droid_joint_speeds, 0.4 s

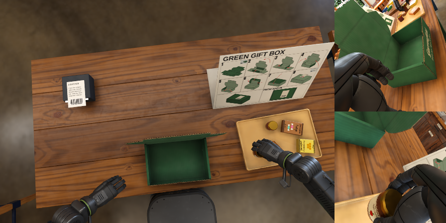R joints 45 77 -63 106 92 -41 -26, 468 -321 881, 0 0 -100, 71 71 0, 35, tips 13 14 104, 18 61 105, 3 61 106, -10 54 102, -23 56 92. L joints 50 90 -69 127 108 -33 -41, 388 251 943, 9 -15 -98, -49 85 -18, 52, tips 12 -7 105, 18 -72 105, 4 -72 105, -11 -72 102, -23 -74 92. Torso joints 730. Base. Camera 518 44 1851, 16 -1 -99, -10 -100 0

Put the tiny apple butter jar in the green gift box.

[0.15, -0.17, 0.03, 0.27, -0.10, -0.29, 0.05, 0.75, 0.000, 0.000, 0.000, 0.000, 0.000, 0.000, 0.000, 0.000, 0.000, 0.000, 0.000, 0.000, 0.000, 0.000, 0.000, 0.00, 0.00, 0.00, 0.00, 0.01, 0.00, -0.01, 0.35, 0.000, 0.000, 0.000, 0.000, 0.000, 0.000, 0.000, 0.000, 0.000, 0.000, 0.000, 0.000, 0.000, 0.000, 0.000, 0.000, 0.000, 0.000, 0.000]
